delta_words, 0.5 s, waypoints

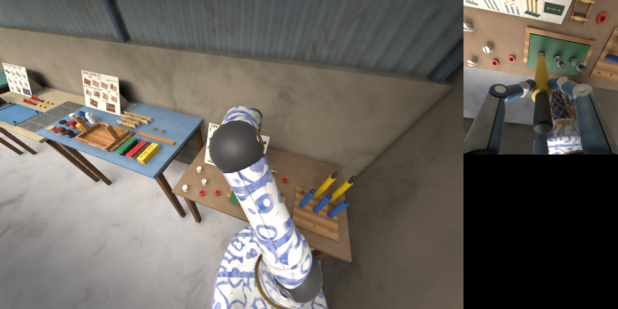R 74 590 475, -1 100 -1, 75 0 -66, 25, tips 0 -18 146, 18 11 146, -19 11 146. Base. Camera 918, 0 75 66, 100 0 0

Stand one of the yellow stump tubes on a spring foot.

R right 0 tipaway 0 open 13t500491501i506504501m493504500 B500500500
